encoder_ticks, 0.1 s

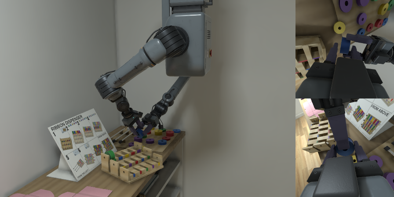R joints 4 65 -65 107 0 9 31, 319 -183 136, 41 74 -53, 88 -48 0, 57. L joints 57 2 -95 74 -54 -5 124, 329 -163 150, -26 -46 -85, -42 -75 52, 44. Torso joints 761. Base. Camera -230 1409 677, 29 -94 -20, -96 -29 -3
2092,2784,1311,3260,2043,2155,2400,57,2695,2073,965,2894,1431,1995,3461,44,761,0,0,2048

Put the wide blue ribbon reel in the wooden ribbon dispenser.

2092,2784,1311,3260,2043,2156,2400,47,2695,2073,965,2894,1431,1994,3461,4,761,0,0,2048
